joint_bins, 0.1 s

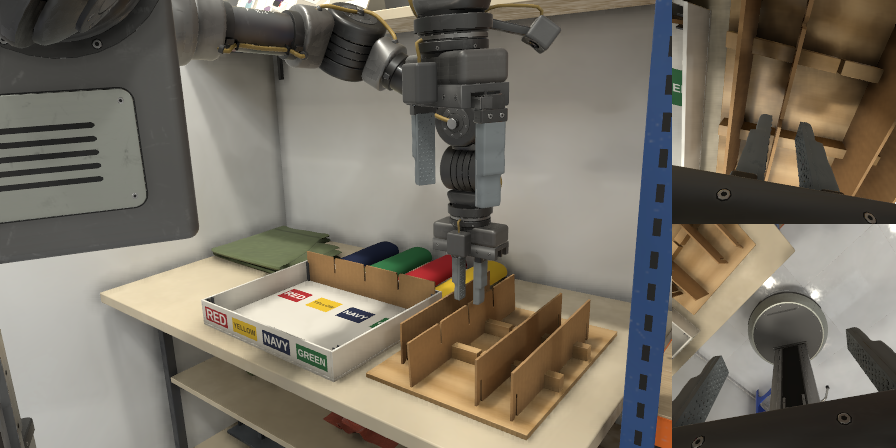R joints 135 1 -126 126 -38 19 -151, 383 -62 1151, 0 0 -100, 0 -100 0, 110. L joints 87 20 -122 78 -57 4 -1, 570 224 897, -1 0 -100, 50 -87 -1, 23. Torso joints 858. Base. Camera 114 -545 1259, 28 92 -26, 95 -31 -6

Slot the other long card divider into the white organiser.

128 128 128 128 128 128 128 255 126 127 128 125 129 128 127 54 128 128 128 128
